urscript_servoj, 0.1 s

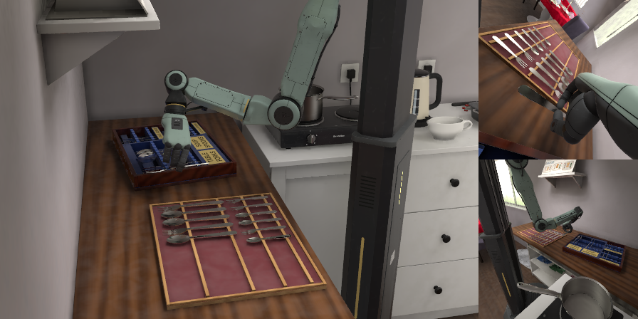R joints -17 9 98 38 -109 -104, 440 229 88, 16 8 -98, -63 77 -4, 0, tips 22 44 129, 25 66 130, 8 54 76, -13 51 68. Torso joints 820. Base. Camera -508 1581 813, 44 -81 -39, -88 -48 0
servoj([-0.2965, 0.1502, 1.7190, 0.6624, -1.9000, -1.8107])
rq_move(255)
set_thumb([0.022, 0.044, 0.129])
set_index([0.025, 0.066, 0.130])
set_middle([0.008, 0.054, 0.076])
set_ring([-0.013, 0.051, 0.068])
set_torso([0.820])
set_base([0.000, 0.000, 0.0000])

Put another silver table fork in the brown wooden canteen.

servoj([-0.1962, 0.2153, 1.6349, 0.6593, -1.9389, -1.8968])
set_thumb([0.023, 0.048, 0.127])
set_index([0.025, 0.064, 0.130])
set_base([0.000, 0.000, 0.0005])
